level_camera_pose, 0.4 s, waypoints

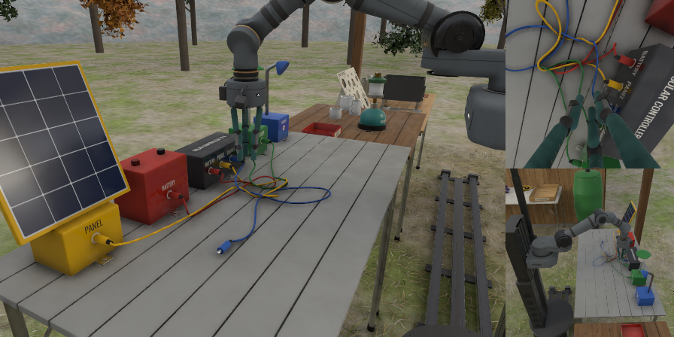R -18 328 945, 0 100 0, -81 0 -59, 27. Base. Camera 1195, 0 36 93, 100 0 0
R496582486500600500419500441027 B500500500

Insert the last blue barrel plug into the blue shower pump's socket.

R494581455500600500457500410040
